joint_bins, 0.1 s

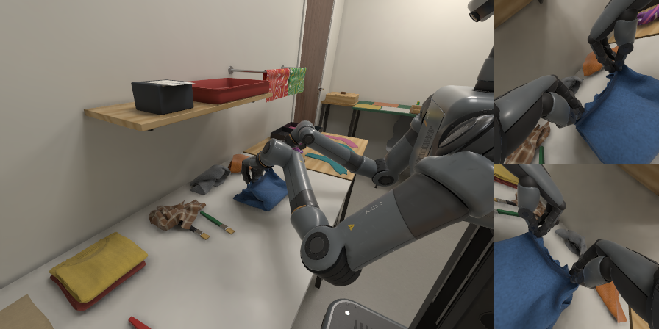R joints 14 14 -16 109 17 -69 5, 607 -131 883, 17 10 -98, 91 36 19, 0, tips 16 43 124, 24 54 126, 6 52 126, -13 48 121. L joints 32 27 -47 103 15 -63 41, 608 3 882, 16 -10 -98, -91 36 -18, 0, tips 15 -43 122, 24 -49 124, 6 -55 124, -13 -48 121. Torso joints 644. Base. Camera 232 672 1317, 47 -77 -43, -85 -53 2

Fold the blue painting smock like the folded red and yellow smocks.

129 128 128 122 128 136 126 0 128 128 128 128 128 128 128 128 128 128 128 128 127 126 127 121 124 137 128 0 128 128 128 128 128 128 128 128 128 128 128 128 128 128 128 128
